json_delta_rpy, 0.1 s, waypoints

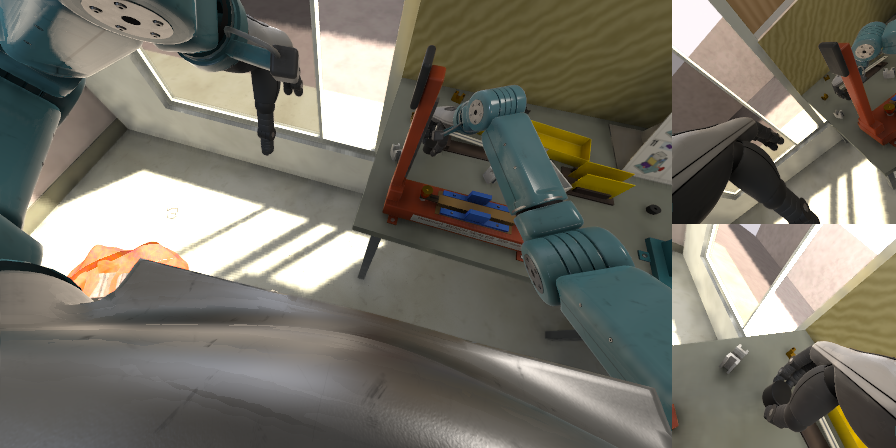R 638 -116 856, 0 0 -100, 93 36 0, 27, tips 15 22 124, 24 65 126, 6 65 125. L 387 158 1107, 0 0 -100, -100 0 0, 96, tips 15 12 123, 21 -106 124, 4 -106 125. Base. Camera 121 14 1361, 42 10 -90, 24 -97 0

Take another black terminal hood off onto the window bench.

{"right": {"position": {"x": 13.5, "y": 4.3, "z": -22.0}, "rotation": {"roll": 0.1, "pitch": 0.1, "yaw": 2.7}, "grip": 0.12, "thumb": {"thumb_x": 1.2, "thumb_y": 10.0, "thumb_z": -2.0}, "index": {"index_x": -0.9, "index_y": -7.1, "index_z": -2.1}, "middle": {"middle_x": 0.0, "middle_y": -2.7, "middle_z": -1.0}}, "left": {"position": {"x": 0.0, "y": 0.0, "z": 0.5}}, "base": {"forward": 0.0, "left": -0.3, "turn_left": 0.0}}
